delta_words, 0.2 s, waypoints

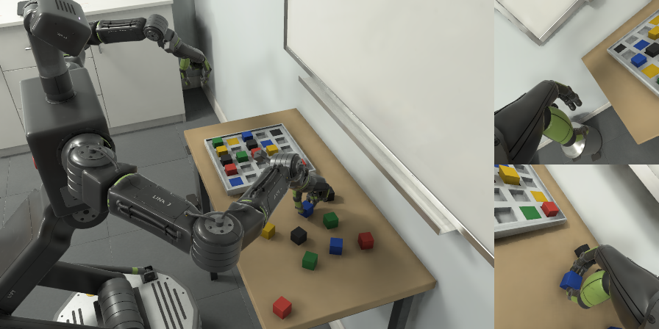R 130 877 956, 0 100 -1, 70 0 71, 25, tips 15 27 124, 24 66 125, 6 67 125, -10 40 62, -21 40 56. L -197 757 1457, 0 100 0, -95 0 -31, 37, tips 15 -21 124, 23 -73 125, 6 -73 125, -10 -41 66, -21 -39 59. Base. Camera 1669, -2 61 79, 100 3 0

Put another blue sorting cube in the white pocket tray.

R left 27 up 41 away 32 tipaway 1 close 15t502521494i499491497m500492497r500500496l500500498 L away 1 tipnear 1 close 1t500500500i500500500m500500500r500500500l500500500 B500500500
